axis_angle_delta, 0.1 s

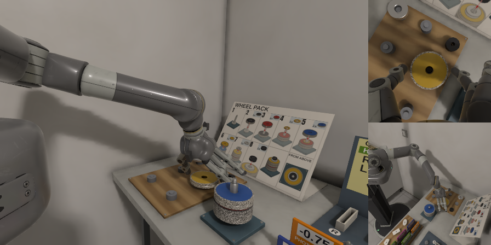R 673 -143 46, 41 -12 -91, -24 -97 2, 109, tips 0 -67 176, 30 125 157, 0 65 178, -30 122 160. Base. Camera 10 -256 374, 94 26 -21, 27 -96 1

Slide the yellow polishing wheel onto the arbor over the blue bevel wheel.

position: 0.0 0.0 -0.9; rotation: -0.08 -0.89 -0.44 0.2; gripper: 10.9; thumb: 0.0 0.0 0.0; index: 0.0 -0.1 0.0; middle: 0.0 0.0 0.0; ring: 0.0 0.4 -0.4
base: 0.0 0.0 0.0
